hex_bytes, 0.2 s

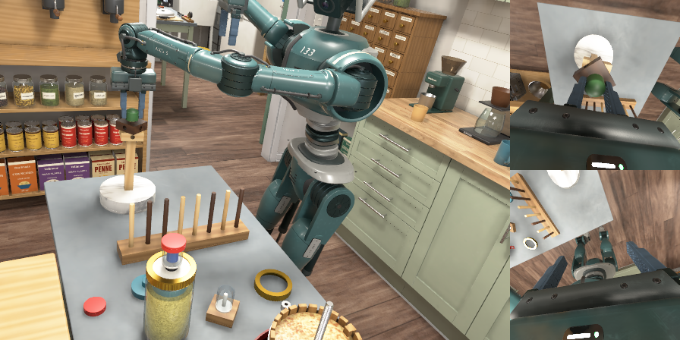R -46 226 1247, 0 100 0, -29 0 96, 110. L -270 439 1077, -1 100 0, 93 1 37, 33. Base. Camera 1518, 7 46 89, 99 -16 0

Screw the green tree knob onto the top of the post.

800800800800800800000805802806800800800FFE800800800
